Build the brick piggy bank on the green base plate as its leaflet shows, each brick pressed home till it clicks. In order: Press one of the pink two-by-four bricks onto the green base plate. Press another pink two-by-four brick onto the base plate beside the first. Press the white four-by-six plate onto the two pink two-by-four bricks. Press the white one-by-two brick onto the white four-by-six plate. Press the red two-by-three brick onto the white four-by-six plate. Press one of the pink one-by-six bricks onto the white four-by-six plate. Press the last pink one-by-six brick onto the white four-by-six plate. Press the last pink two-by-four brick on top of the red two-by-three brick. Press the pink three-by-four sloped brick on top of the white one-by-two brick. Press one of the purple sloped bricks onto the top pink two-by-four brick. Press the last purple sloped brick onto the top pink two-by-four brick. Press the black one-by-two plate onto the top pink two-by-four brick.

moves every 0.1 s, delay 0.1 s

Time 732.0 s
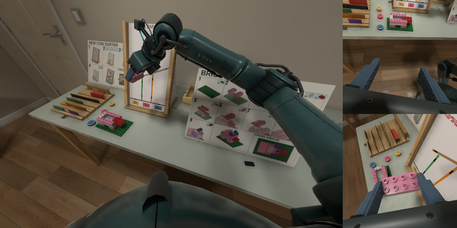C543 R464550359438569539553500585062e565541317 L381558272544564563582500442073e400504178 E495543

R455529484500495500500e467511499
R458536485500495501500
R464540487501495501500
R470547488500495500500
R476549490500495500500
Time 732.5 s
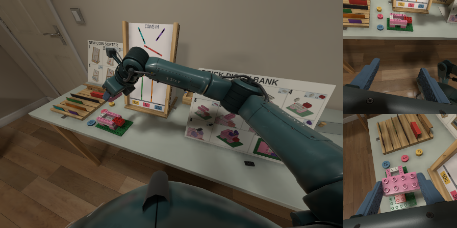C543 R441568351435568533544500590062e548548317 L381558272544564563582500442073e400504178 E495543

R486546494
R494539497
R498528499
R499518499
R500510500
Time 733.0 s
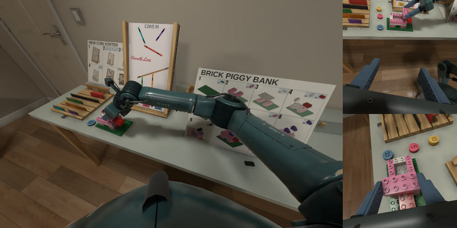C543 R434590348434569530540499591062e543559314 L381558272544564563582500442073e400504178 E495543

R501506500
R501503500
hold
hold
R500500503500499500500
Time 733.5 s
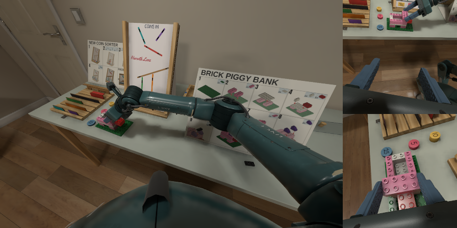C543 R434593348434569530540499591062e543561313 L381558272544564563582500442073e400504178 E495543

R499500505
hold
hold
R500501500
R500503500
